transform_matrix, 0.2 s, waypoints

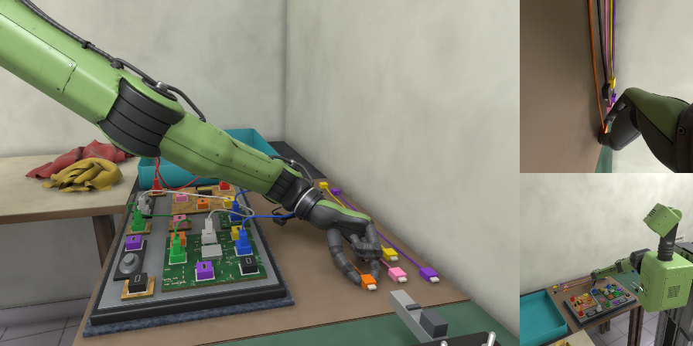R 121 -782 11, -78 -27 -56, 32 -95 1, 6, tips 15 32 124, 15 61 125, 6 44 70, -10 40 62. Base. Camera -386 -673 359, 94 12 -32, 12 -99 -1
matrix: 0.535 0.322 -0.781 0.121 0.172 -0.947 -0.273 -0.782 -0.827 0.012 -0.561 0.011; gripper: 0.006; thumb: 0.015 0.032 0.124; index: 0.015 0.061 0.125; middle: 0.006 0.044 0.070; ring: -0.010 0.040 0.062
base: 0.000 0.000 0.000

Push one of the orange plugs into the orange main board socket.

matrix: 0.533 0.322 -0.783 0.121 0.169 -0.947 -0.274 -0.783 -0.829 0.014 -0.559 0.011; gripper: 0.000; thumb: 0.017 0.050 0.118; index: 0.018 0.044 0.119; middle: 0.006 0.044 0.067; ring: -0.010 0.041 0.058
